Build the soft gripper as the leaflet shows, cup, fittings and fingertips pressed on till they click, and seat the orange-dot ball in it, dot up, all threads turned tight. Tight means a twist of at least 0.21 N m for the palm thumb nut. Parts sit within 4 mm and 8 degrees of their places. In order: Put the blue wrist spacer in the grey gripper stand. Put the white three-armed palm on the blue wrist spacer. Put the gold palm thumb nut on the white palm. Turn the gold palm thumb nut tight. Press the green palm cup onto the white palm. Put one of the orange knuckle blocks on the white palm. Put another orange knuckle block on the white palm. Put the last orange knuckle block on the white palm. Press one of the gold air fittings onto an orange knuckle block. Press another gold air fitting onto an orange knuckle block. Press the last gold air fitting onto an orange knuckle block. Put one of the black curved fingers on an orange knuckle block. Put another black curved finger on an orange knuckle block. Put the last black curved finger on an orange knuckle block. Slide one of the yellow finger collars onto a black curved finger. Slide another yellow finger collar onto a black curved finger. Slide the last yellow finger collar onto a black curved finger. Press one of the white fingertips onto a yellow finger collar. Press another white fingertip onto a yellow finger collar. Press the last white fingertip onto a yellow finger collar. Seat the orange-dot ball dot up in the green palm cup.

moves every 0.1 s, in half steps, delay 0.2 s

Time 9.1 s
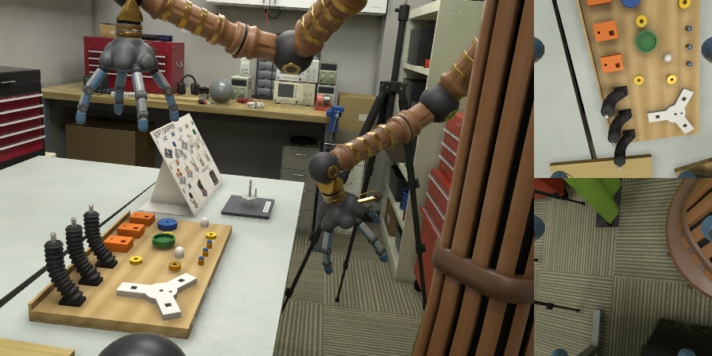C516 R572636568543585530434552446195t500390679i609500679m500609679r391500679e627534592 L422548533500600500586500550195t500610679i610500679m500390679r390500679e518505562

R502538499e498540501 Le488522508
R502538499e498540501 Le487522506
R502540499e498540501 Le487522506
R502540499e498540501 Le488522508
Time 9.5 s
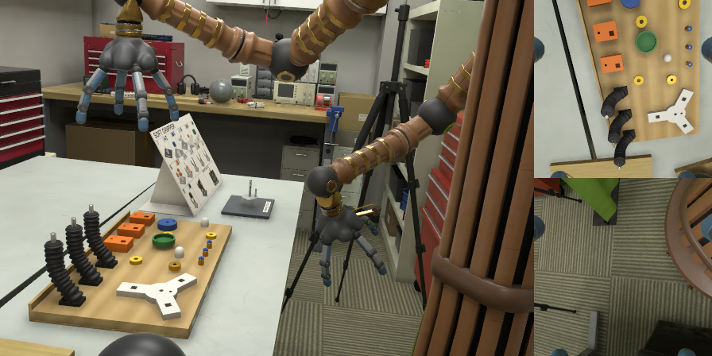C516 R572645568542585530434552446195t500390679i609500679m500609679r391500679e627543592 L422548533500600500586500550195t500610679i610500679m500390679r390500679e516510564

R502538499e498540501 Le488520508
R502536499e498540501 Le488516510
R502536499e499540502 Le489510513
R502534501e499540504 Le490508515
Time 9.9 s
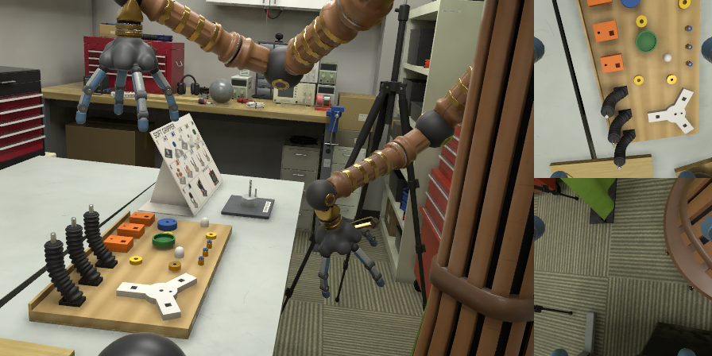C516 R572655568542585530434552446195t500390679i609500679m500609679r391500679e627552592 L422548533500600500586500550195t500610679i610500679m500390679r390500679e513515566

R502532501e499538504 Le489508513
R502528499e499534502 Le493504512
R502526499e498528499 L504500499e495502510
R502524499e498524499 L504500499e496502507
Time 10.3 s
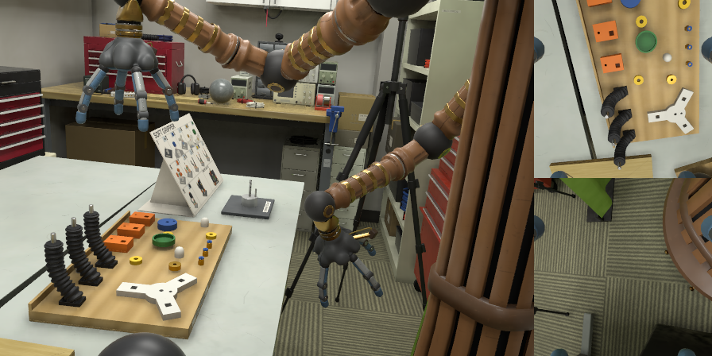C516 R572663568542585530434552446195t500390679i609500679m500609679r391500679e627561593 L422548533500600500586500550195t500610679i610500679m500390679r390500679e511517569

R503522497e498520499 Le496502507
R504518499e498518501 Le497502505
R502514499e498514501
R502510499e498512499
